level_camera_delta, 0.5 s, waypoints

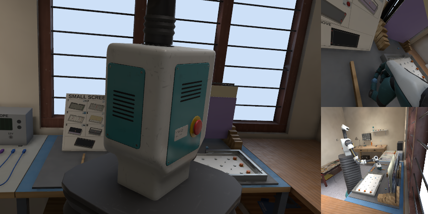R -52 586 1228, 0 100 0, 58 0 81, 3, tips 18 34 106, 19 59 108, 7 44 64, -10 41 57, -21 41 52. Base. Camera 1433, 2 25 97, 100 -8 0

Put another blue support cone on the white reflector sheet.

R500451452500506500497t500507496i501491495m500501498r500502498l500500500 B500500500
